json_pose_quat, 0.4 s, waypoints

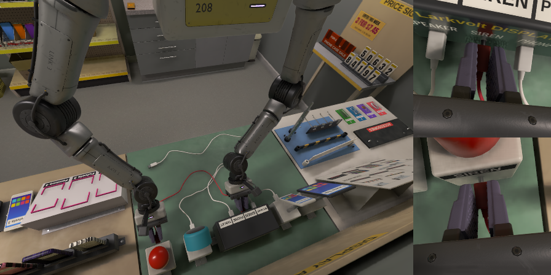R 367 -281 59, 70 2 -72, 3 -100 0, 14. L 358 47 58, 71 3 -70, 3 -100 0, 14. Base. Camera 502 -205 788, -54 24 -81, 30 95 8
{"right": {"position": [0.367, -0.281, 0.059], "rotation": [0.003, -0.926, -0.013, -0.377], "gripper": 0.014}, "left": {"position": [0.358, 0.047, 0.058], "rotation": [0.007, -0.922, -0.016, -0.387], "gripper": 0.014}, "base": [0.000, 0.000, 0.000]}

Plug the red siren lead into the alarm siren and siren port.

{"right": {"position": [0.375, -0.281, 0.060], "rotation": [0.003, -0.925, -0.013, -0.380], "gripper": 0.000}, "left": {"position": [0.367, 0.048, 0.060], "rotation": [0.006, -0.921, -0.015, -0.389], "gripper": 0.000}}
